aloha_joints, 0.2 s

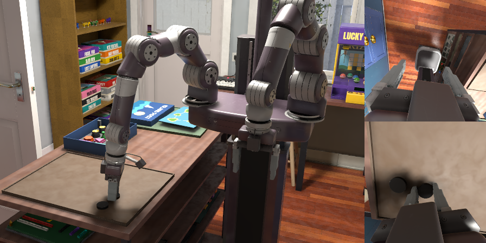R joints 26 37 47 81 -21 12 62, 392 -369 23, 3 -10 -99, -93 -37 1, 38. L joints -14 13 29 103 0 35 14, 400 105 213, 0 0 -100, 0 -100 0, 94. Torso joints 796. Base. Camera 1451 322 738, -87 -36 -34, -39 92 2
[-0.241, 0.218, 0.511, 1.804, 0.000, 0.609, 0.242, 1.00, 0.455, 0.640, 0.828, 1.411, -0.364, 0.203, 1.087, 0.40, 0.796, 0.000, 0.000, 0.000]

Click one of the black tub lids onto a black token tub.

[-0.241, 0.218, 0.512, 1.804, 0.000, 0.609, 0.241, 1.00, 0.455, 0.624, 0.821, 1.427, -0.355, 0.209, 1.078, 0.30, 0.796, 0.000, 0.000, 0.000]
